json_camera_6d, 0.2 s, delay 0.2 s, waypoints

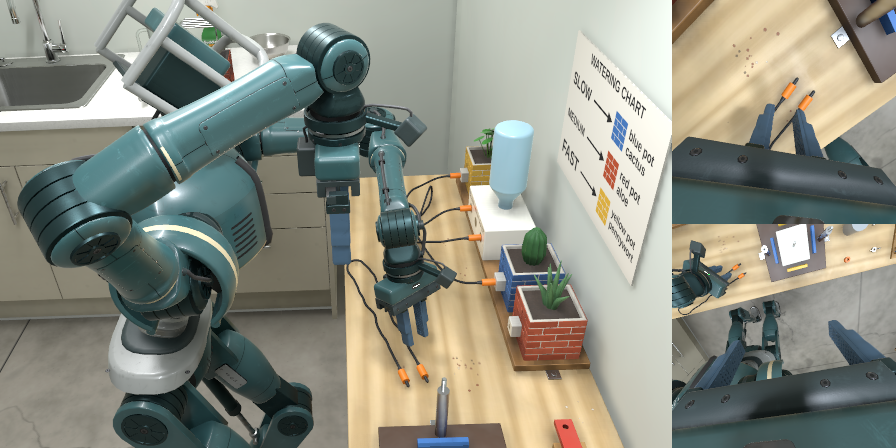R 6 1 793, 5 83 56, 0 56 -83, 110. L 141 196 1162, 18 90 39, -78 37 -50, 25. Base. Camera 1744, -4 -83 -56
{"right": {"position": [0.006, 0.001, 0.793], "rotation": [0.999, -0.038, -0.025, 0.000, 0.559, -0.829], "gripper": 0.110}, "left": {"position": [0.141, 0.196, 1.162], "rotation": [0.593, 0.211, -0.777, -0.784, 0.373, -0.497], "gripper": 0.025}, "base": [0.000, 0.000, 0.000]}

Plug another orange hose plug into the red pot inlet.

{"right": {"position": [0.006, 0.001, 0.793], "rotation": [0.999, -0.038, -0.025, 0.000, 0.559, -0.829], "gripper": 0.110}, "left": {"position": [0.122, 0.217, 1.146], "rotation": [0.402, 0.285, -0.870, -0.906, 0.264, -0.332], "gripper": 0.025}, "base": [0.000, 0.000, 0.000]}
